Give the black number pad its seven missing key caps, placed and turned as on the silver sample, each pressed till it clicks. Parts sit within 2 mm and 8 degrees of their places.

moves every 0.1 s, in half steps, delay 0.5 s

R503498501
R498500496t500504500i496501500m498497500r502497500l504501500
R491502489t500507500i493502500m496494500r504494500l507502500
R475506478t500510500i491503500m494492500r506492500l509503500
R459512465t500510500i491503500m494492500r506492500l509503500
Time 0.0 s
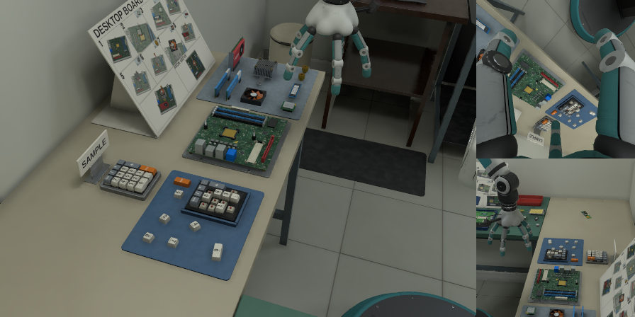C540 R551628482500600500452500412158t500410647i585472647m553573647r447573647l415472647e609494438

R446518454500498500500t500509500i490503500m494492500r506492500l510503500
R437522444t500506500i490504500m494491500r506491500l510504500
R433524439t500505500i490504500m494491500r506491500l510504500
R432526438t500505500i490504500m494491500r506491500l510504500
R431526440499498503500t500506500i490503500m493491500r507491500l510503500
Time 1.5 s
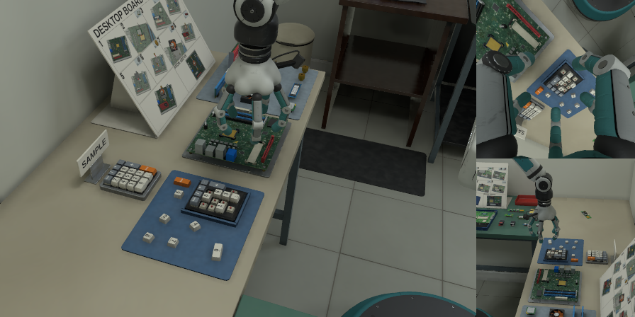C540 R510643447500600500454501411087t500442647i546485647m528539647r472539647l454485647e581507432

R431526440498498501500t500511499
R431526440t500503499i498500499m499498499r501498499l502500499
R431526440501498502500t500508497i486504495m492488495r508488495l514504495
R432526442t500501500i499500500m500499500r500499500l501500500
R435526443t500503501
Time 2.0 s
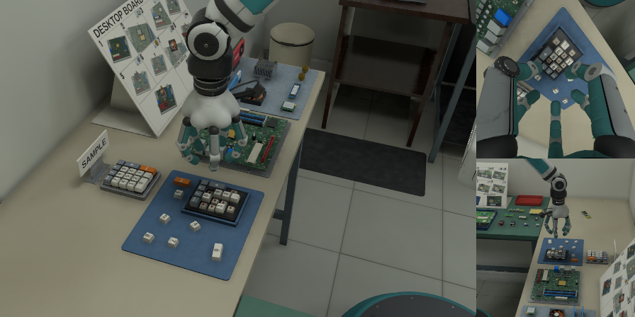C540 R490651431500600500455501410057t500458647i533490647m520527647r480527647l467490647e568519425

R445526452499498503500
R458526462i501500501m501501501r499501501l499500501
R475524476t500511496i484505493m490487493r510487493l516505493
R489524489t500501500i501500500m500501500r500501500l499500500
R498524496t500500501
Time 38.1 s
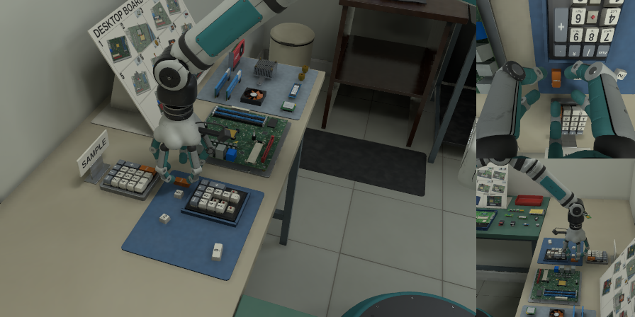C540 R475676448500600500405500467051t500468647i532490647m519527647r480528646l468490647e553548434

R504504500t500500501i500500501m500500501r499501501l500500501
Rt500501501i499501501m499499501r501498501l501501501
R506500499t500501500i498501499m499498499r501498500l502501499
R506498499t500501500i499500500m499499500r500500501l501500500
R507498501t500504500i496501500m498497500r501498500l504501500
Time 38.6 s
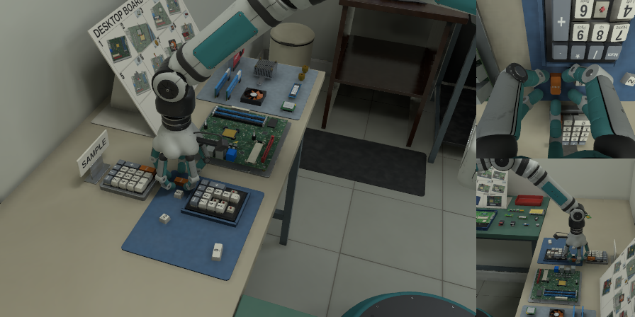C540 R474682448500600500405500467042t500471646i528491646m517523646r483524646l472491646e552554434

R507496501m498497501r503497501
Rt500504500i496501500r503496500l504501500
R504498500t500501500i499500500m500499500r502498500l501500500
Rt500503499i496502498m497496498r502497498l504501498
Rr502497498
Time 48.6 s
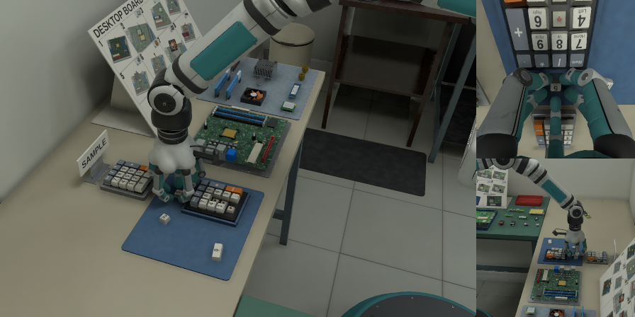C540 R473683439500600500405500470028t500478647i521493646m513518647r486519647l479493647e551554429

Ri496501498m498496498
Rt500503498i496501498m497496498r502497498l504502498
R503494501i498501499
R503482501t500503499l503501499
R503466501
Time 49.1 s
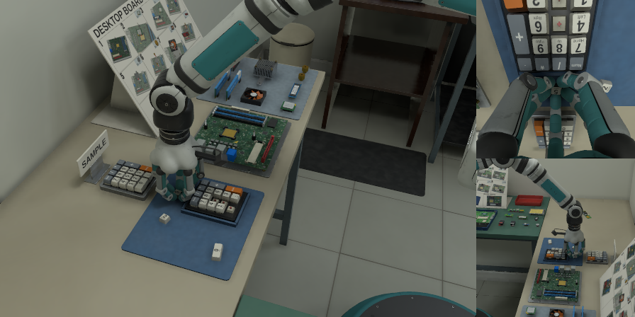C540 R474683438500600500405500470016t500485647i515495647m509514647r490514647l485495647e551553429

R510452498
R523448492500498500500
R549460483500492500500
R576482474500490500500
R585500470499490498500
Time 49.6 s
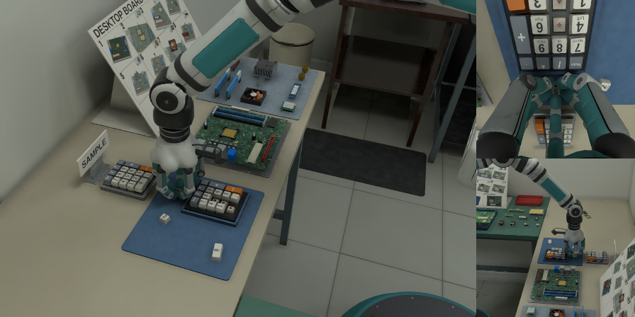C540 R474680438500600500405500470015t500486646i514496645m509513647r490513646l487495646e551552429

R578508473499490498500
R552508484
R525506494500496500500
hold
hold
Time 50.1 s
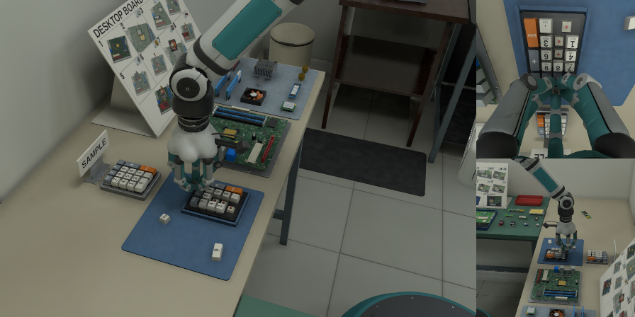C540 R486672434500600501407500465015t500486647i514496645m509513647r490513646l487495647e557537427

hold
hold
R502502499
R502506499500502500500
R503506501
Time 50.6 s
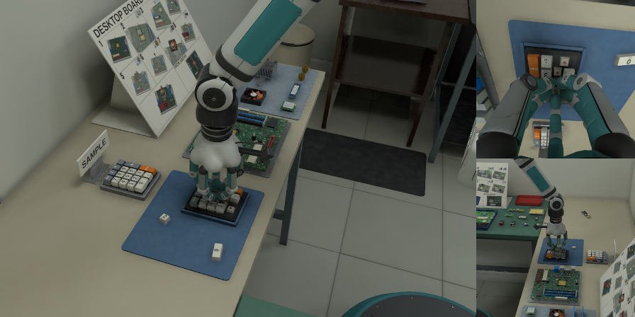C540 R495674431500600500408500460015t500486647i514496645m509513647r490513646l487495647e559532425

R503504501
R504502500
R504502500t500502499i499501500m497498498
R503500501t500501500i500501500m499499500r501499500l501500500
Rt500499500i501500500m501500500r500501500l499500500
Rm501501500
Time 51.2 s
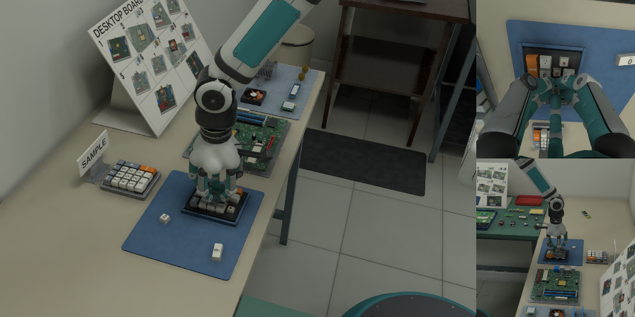C540 R495675431500600500408500461015t500486647i514496645m509513647r490513646l487495647e559533425

Rt500499500i501499500r499501500l499500500
Rt500499500i501499500m501501500r499501500l499500500
Rt500497500i503499500m502503500r498503500l497499500
Rt500494500i506498500m503505500r497504500l494498500
Rm503504500l494498500
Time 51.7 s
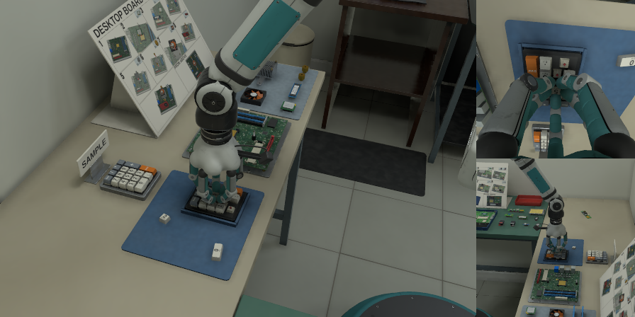C540 R495676431500600500408500461016t500485647i514496646m509513647r490514647l486495647e559533425

Rt500496500i504499501r499502500
hold
Rl499500500
hold
hold
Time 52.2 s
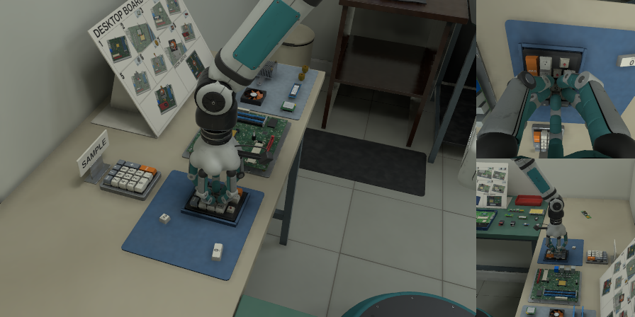C540 R495676431500600500408500461022t500482647i517494646m511516647r488516647l483494647e559533425

R508490499497500493500t500497500i503499500m502503500r498502500l497499500
R514482496495500483500t500493500i506498500m504505500r496505500l493498500
R520480496492500471500t500490500i509497500m506508500r494508500l491497500
R524484496491500465500t500491500i510497500m506508500r494508500l490497500
R523490497493500468500i507498500
R518494497494500475500l496499500
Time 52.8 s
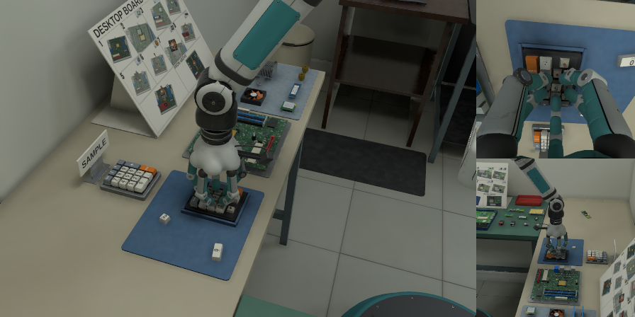C540 R495676431501600500408501461029t500478647i521493647m513518647r487518647l479493647e559533425

R512498497496500484500
R506502499499500494500
R503508501
R501510502
R499512503
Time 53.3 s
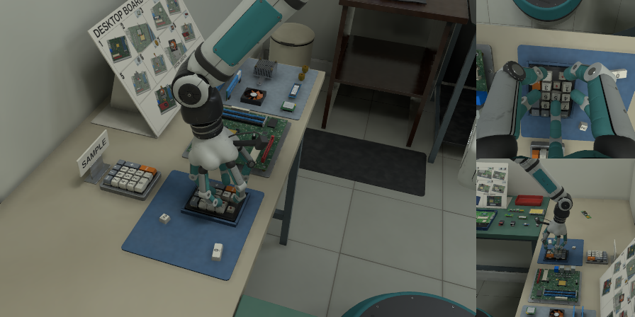C540 R501672429526596494411522460051t500466647i532490646m520527647r481527646l468490647e556538426

R501514502
Rr497503502
R504508500499500498500r496505503
Rr495506504
Rr494507504
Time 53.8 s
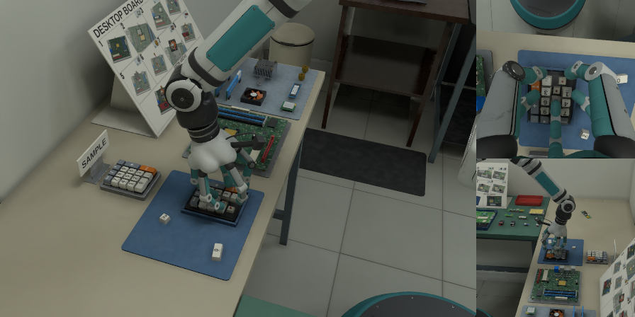C540 R501674429531595493412526460051t500466647i533490646m520528647r481526646l467489647e554542426

Rt500502500i499500500m499499500r496505504l502500500
R506500499t500501500r497504503l501500500
R502494499500500500500t500503499i496501499m497496499r499501502l504501499
R484486494501500506500t500503499i496501499r500500501l504502499
R462480488503500512500t500503499i496501499m498497499
R440482482505500517500m499498499r501499499l503501499
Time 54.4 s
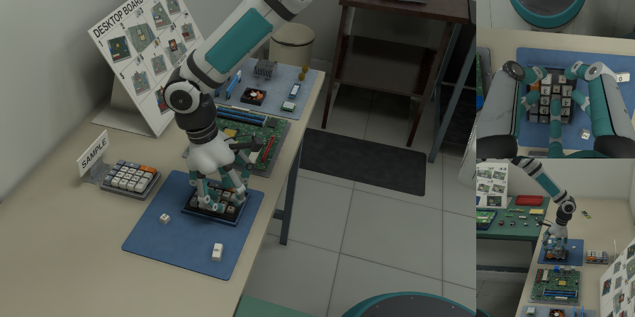C540 R501675429531595493412526460049t500466647i533490646m520528647r483523644l467489647e554544427

R421490477506500524500t500502500i498501500
R411496475505500528500t500499501i501500501m501501501r500501501l499499501
R413500474505500528500t500501500i499501500m499499500r501499500l502500500
R427506477506500524500t500499501i501500501m501501501r499501501l499500501
R445512484503500518500m500500501
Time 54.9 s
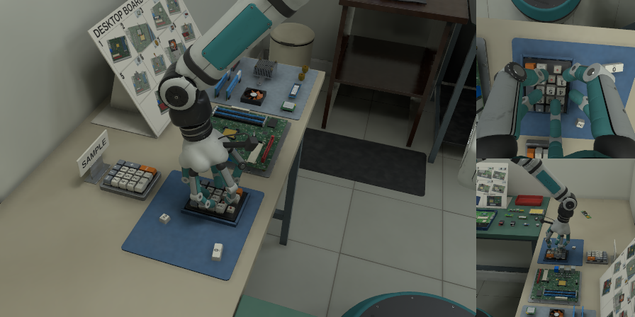C540 R495672428525597494411521460044t500470646i529491646m518524646r483524646l472491646e554542425

R468510492501498513500
R488508498501500506500
R500502500
hold
hold
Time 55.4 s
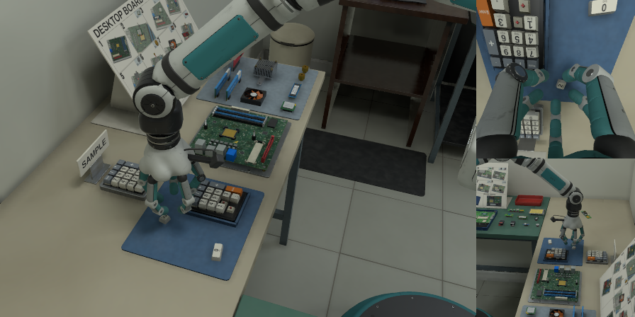C540 R472673421504600500408504461043t500470646i528491646m518524646r483524646l472491646e552548420

hold
R503508501t500504500i496501500m497497500r502498501l503501501
R502520499t500506500i495501500m497495500r504495501l504501501
R502526499t500506500i495501500m497495500r503496500l505501500
R502524499t500506500i495502500m497495500r504495500l506502500
R503520501t500501499i499501499m499499499r501498499l502501499
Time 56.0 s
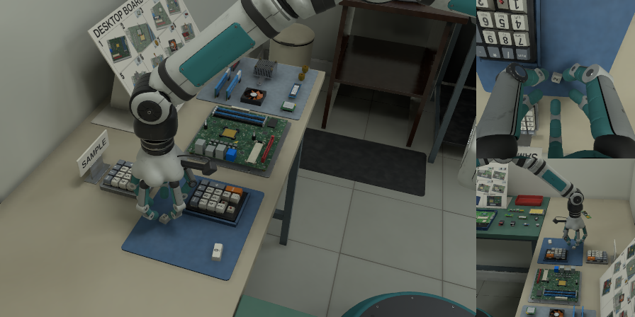C540 R469675420500600500408500461044t500470647i529491647m518524647r482524646l472491646e551551419

R504514500t500504498i495502498m497496498r503495498l505502498
R503506501t500502500i498500500m498498500r501498500l502501500
R503504501t500501500i499500500m499499500r501499500l502500500
Rt500501500i498500499m498498499r502498499l503501499
Rt500500501i499500500m499500500r501500500l501500500
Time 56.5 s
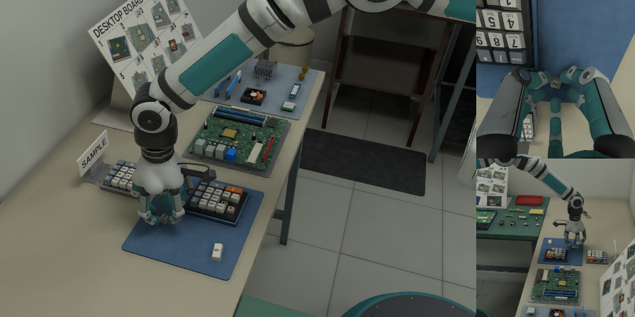C540 R469680420500600500408500461033t500476647i524492647m515519647r485520647l476492647e550555419

Rt500501500m499499500r501499500l501500500
Rt500504500i498501501m498497501r502497501l503501501
Rt500505500i497501501
Rt500505500i496502500m498496500r503496500l505502500
Ri495502500m498497500
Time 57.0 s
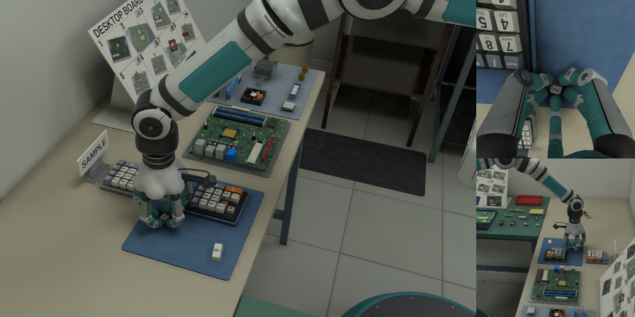C540 R469683420500600500408500461026t500479646i521493646m512517646r488517646l480494646e549557419

Rt500502499i496501498m498497498r502497498l504501498
Rt500502499i497501498m497496498r502497498l504501498
Rl503501498
Rt500502499m498497498
hold
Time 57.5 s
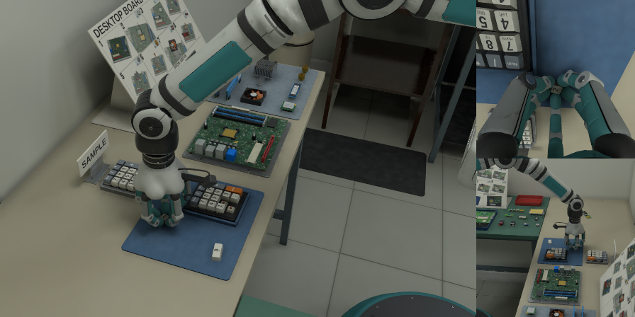C540 R469683420500600500408500461016t500484647i517494647m510513647r491513647l484495647e549557419

hold
R503482501
R503466501
R505450502500496500500
R510446502500488500500
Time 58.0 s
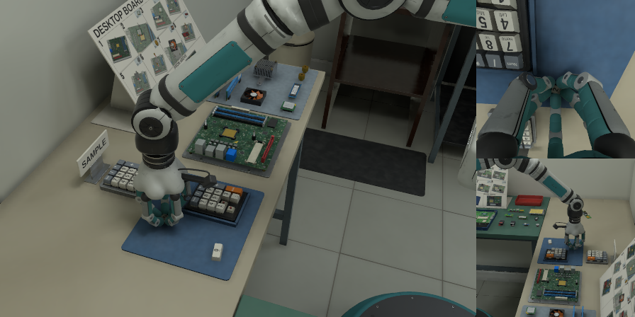C540 R469683420500600500408500461014t500485646i515495645m509512646r491512646l486495646e549557419

R519460505500470500500
R530482509500450500500
R543494514500430500500
R550496516500416500500
R555496516500410500500
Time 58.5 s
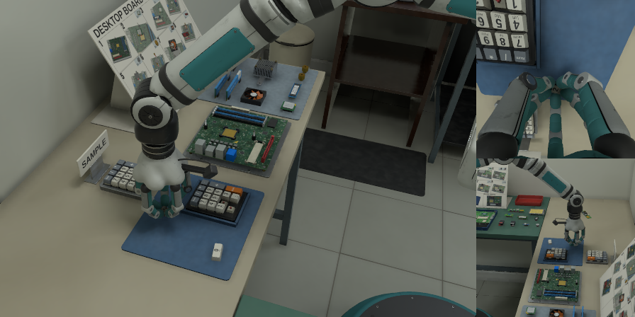C540 R469675420500600500409500459014t500485646i515495645m509512646r491512646l486495646e551552419

R555498516500406500500
R555498518500406500500
R555498518499406498500
R555498516500408500500
R552500515500412500500
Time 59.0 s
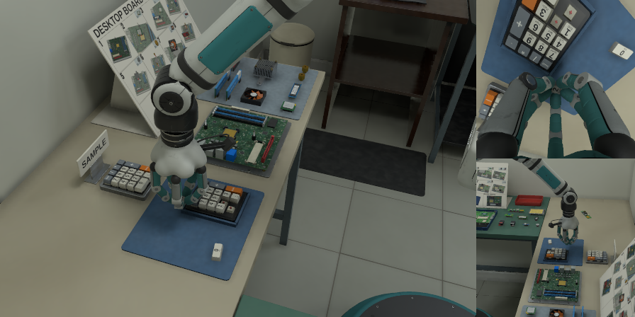C540 R479672423500600500447500415014t500485646i515495645m509512646r491512646l486495646e554541421

R543504514502428499500
R531508511502446499500
R519508505500468500500t500503498i499500500l502501499
R510506502500486500500
R505502502
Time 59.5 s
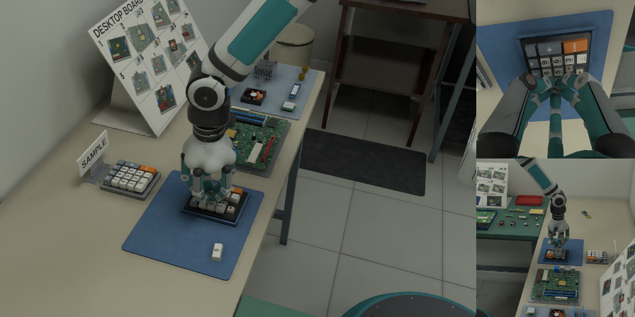C540 R493672428500600500530500404014t500485646i515495645m509512646r491512646l486495646e559532423

hold
hold
R503502501
R502506499
R502506499
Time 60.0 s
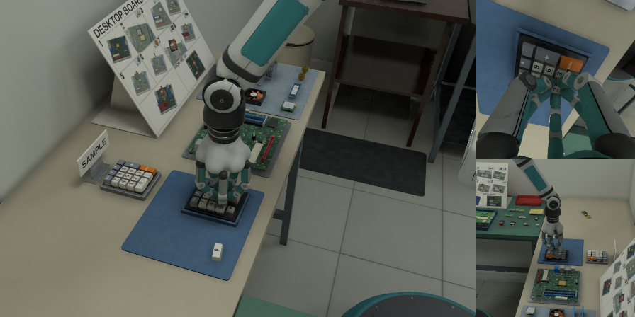C540 R499674429500600500561500421014t500485646i515495646m509512646r491512646l486495646e560530424

R502504499
R503502501498498501500
Rt500502499r501499499l501501499
Rt500501500i499500500m499499500r501500500l501500500
Rt500499500i501500500m500501500r500501500l499500500
Rr499501500
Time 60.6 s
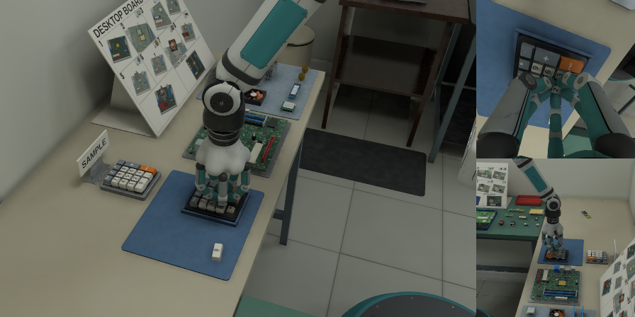C540 R499675429500600500561500420014t500485646i515495646m509512646r491512646l486495646e560531424

Rt500499500i501500500m501501500l499500500
Rt500499500i502499500r499501500l499499500
Rt500497500i504499500m502502500r498503500l497499500
Rt500495500m503503500r497504500l495498500
Ri503499500m502503500
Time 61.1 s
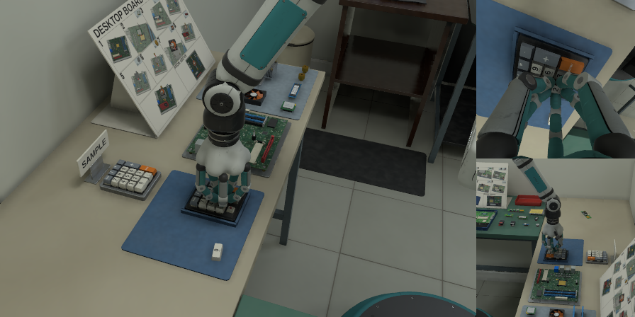C540 R499676429500600500561500421015t500485646i515495646m510513647r491512646l485495646e560531425

Ri502499501m502503500r498503501
hold
Rt500499500l499500500
Ri501500500
hold
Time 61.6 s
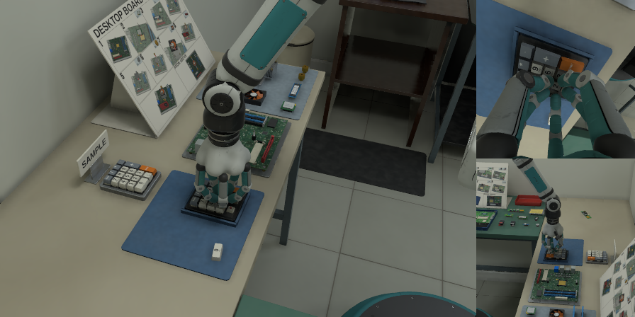C540 R499676429500600500561500421021t500481646i518494646m511515647r489515646l483494646e560531425

hold
R508492503503500492500t500496500i504499500m502503500r497503500l496499500
R516484506507500482500t500493500i507498500m504506500r495506500l493498500
R523480508510500472500t500490500i510497500m506508500r494509500l490497500
R527484508512500467500t500491500i509497500m505508500r494508500l491497500
R525490507511500469500
R520494507510500476500m502503500r498503500
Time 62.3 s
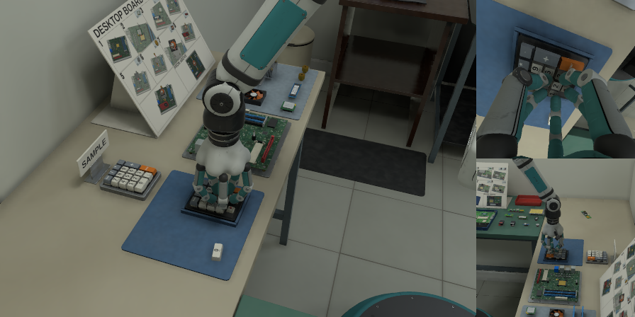C540 R499676429501600500561499421028t500478646i521493647m513518647r487518647l479493646e560531425

R513498505506500484500
R510504502
R504508500
R502510499
R500512500
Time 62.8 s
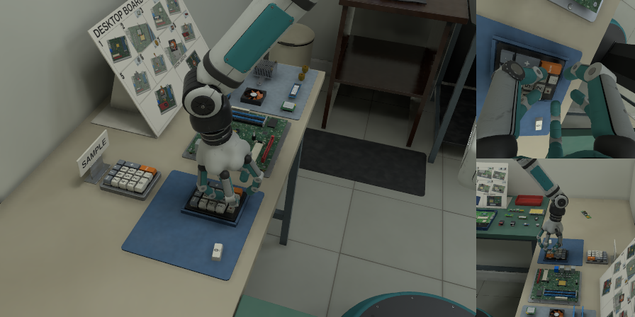C540 R505672431526596509560491421051t500466646i532490646m519527646r480527647l469490646e557535423

R500514500l498500501
Rl496499502
Rl494498504
Rl492497504
Rl491497505
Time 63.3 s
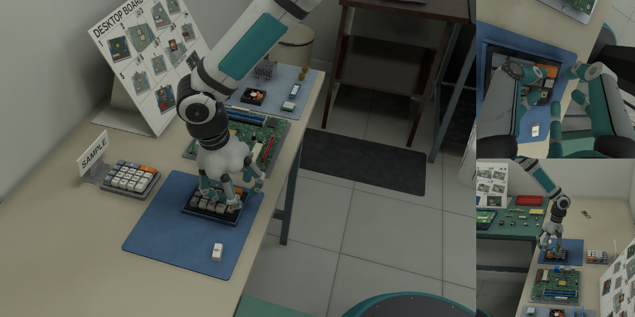C540 R506674432530595511560490420053t500466646i533490646m520528646r480528647l470490645e556539422

Rt500498501i502499500m501501500r499501500l488496505
R506500499l487495505
R505494496500502500500l486495505
R500488478500504504500l485495505
R492482460498506510500l485496504
R488484436494508518500l488497502
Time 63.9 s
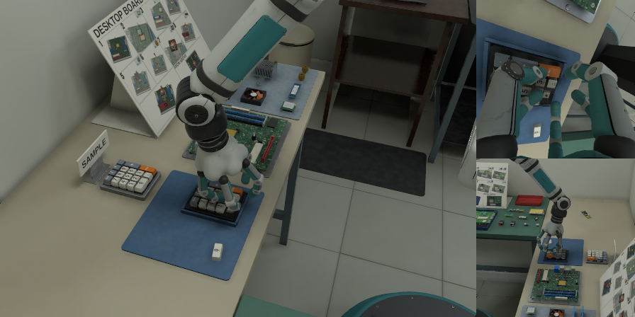C540 R505675432529595511560490420053t500466646i533490646m520528646r480528647l472491644e555540422

R482490416493510525500l497500500
R481496408494512527500l506502498
R481500410492512527500l509503498
R484506426492510523500l508502498
R487510445494508518500
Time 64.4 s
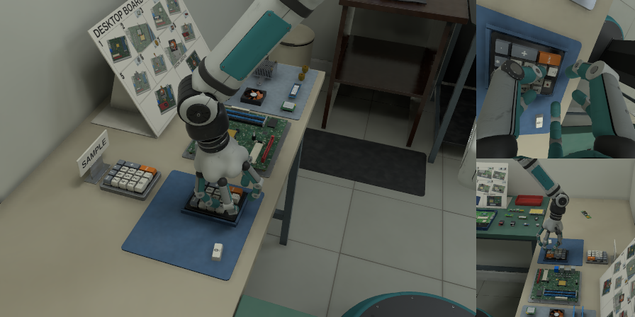C540 R504672425525596509557492418056t500464647i534489647m521529647r479529647l459486649e557537420

R495510467496504510500l502501499
R499508487496502506500
R501502497
hold
hold
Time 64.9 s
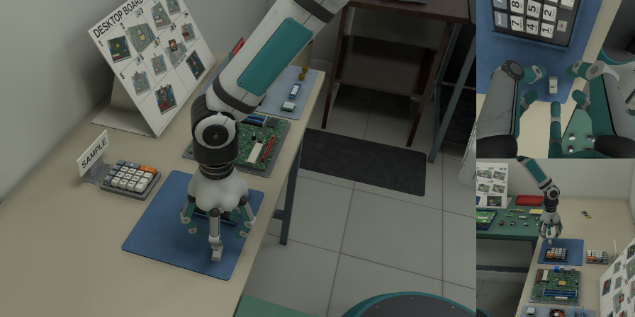C540 R498673403503600502550500413056t500464647i534489647m521529647r479529647l465488647e560531410

R504510498t500505500i497501500m498497500r502497500l503501500
R504520498t500506500i495502500m497496500r503496500l505501500
R504526498r503496500
R502524499t500502499i499500499m499499499r501499499l501500499
R502520499t500504499i496501499m497496499r503496499l504502499
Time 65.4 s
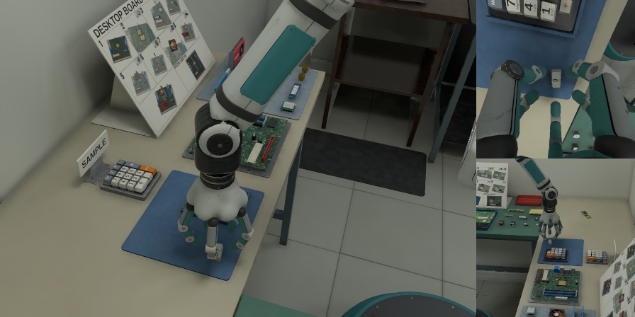C540 R497675400500600500549500413056t500464647i534489647m521529647r479529647l466489647e560532408

R503514501t500501500i498500500m499499500r501499500l502501500
R503508501
R503504501i500500501l500500501
R503500501t500499500
hold
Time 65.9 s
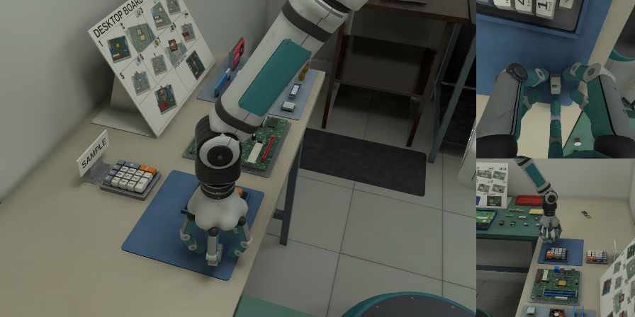C540 R497681399500600500549500413046t500470647i530490646m518525646r482525646l470490646e558535408

Rt500502500i498501500m499499500r501499500l502501500
Rt500505500i495502500m498497500r503496500l505502500
Rt500505500i495502500l505502500
Rt500505500i495502500m497496500r503496500l505502500
Ri496501500m497496500r502497500l504501500
Rt500502499i497501499m499498499r501498499l503501499
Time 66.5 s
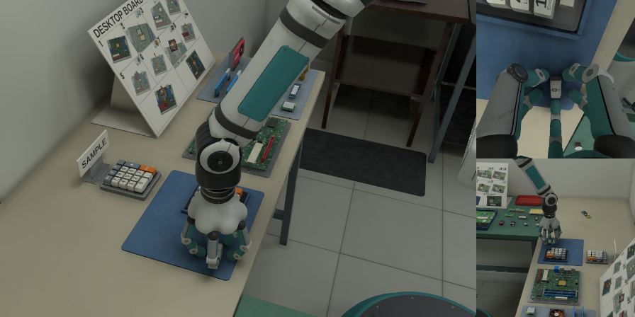C540 R497683399500600500549500413043t500470647i529490647m517524646r483524646l472491647e557537408

Rt500503499i495501498m499498499r502497498l504501498
Rt500504499i495502498m498498499r503496498l504501498
hold
hold
Rt500502499i496500499
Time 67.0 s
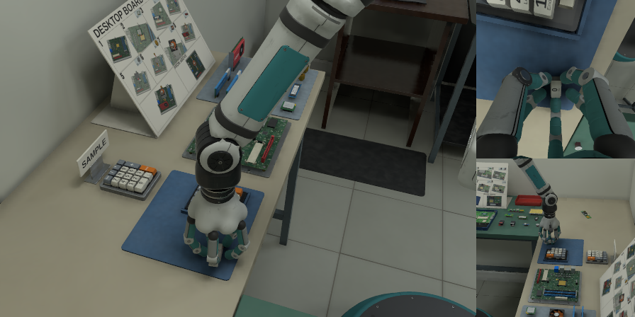C540 R497683399500600500549500413032t500477647i523492647m514519646r486520647l478493647e557537408

R503496501i497500499m501500500r502497499
R503484501t500501499i498499499m501501500r502498499l499500500
R503468501
R502452506500502500500
R506446515t500502499i497500499r503496498l501500500
R509460537500506500500i496501499m499499500
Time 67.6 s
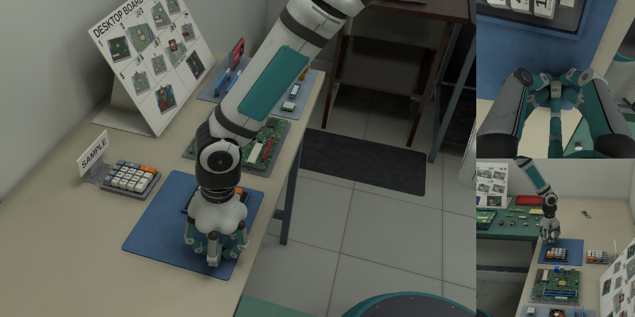C540 R497683399500600500549500413029t500478647i522494647m512517645r486519646l482494645e557537408

R515482561500510500500t500503499
R520496583500516500500
R522500593500518500500
R520504583500514500500
R516506563502510499500
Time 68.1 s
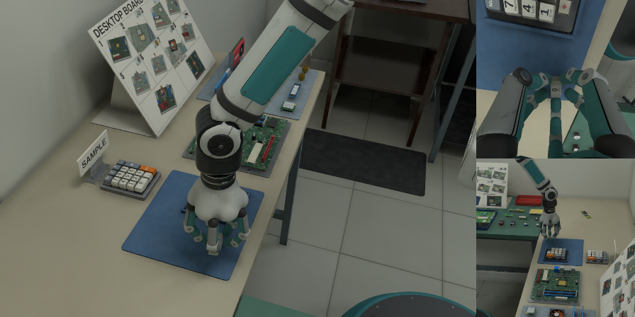C540 R497674401500600500548500412030t500478646i522493647m513518645r486520646l481494645e560531409

R510508535502506499500t500502499r502497499
R506506515m501501500
Ri497500498l499500500
hold
R503498501r502496498
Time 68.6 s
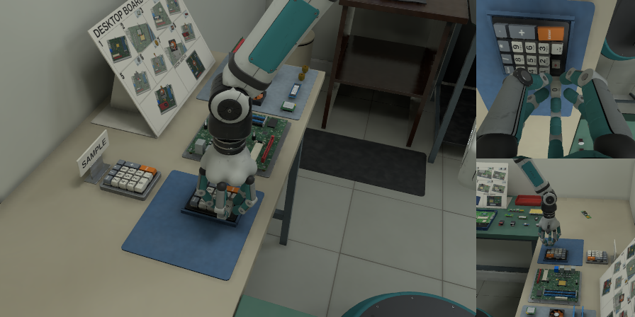C540 R502672421500600499537499407028t500478646i522493647m512517645r486519646l482494645e562527420

Ri496500499m500499500l501500500
R503498501500502500500r503496498
R500502500
R500506500500502500500
R502508499
